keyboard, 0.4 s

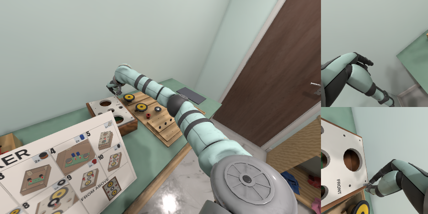R -205 398 576, 11 94 33, -95 1 31, 0, tips 13 29 105, 13 48 105, 5 37 60. L -579 211 -125, -11 99 8, 80 14 -58, 61, tips 13 11 103, 13 -89 104, 5 -37 63. Base. Head -43 29. Camera 527, 10 62 78, 99 -16 0

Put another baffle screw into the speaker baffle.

R> r1 s1 x1 L> s1 B 14 69 4.6
